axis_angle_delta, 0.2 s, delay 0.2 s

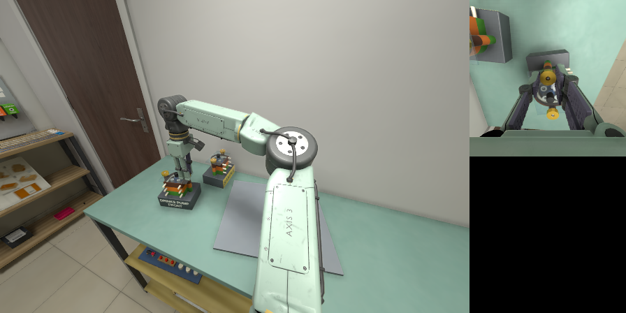R 620 385 949, 0 0 -100, -99 -10 0, 26. Base. Camera 240 34 1314, 79 32 -52, 37 -93 0

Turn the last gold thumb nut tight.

position: -0.1 0.0 0.1; gripper: 4.1
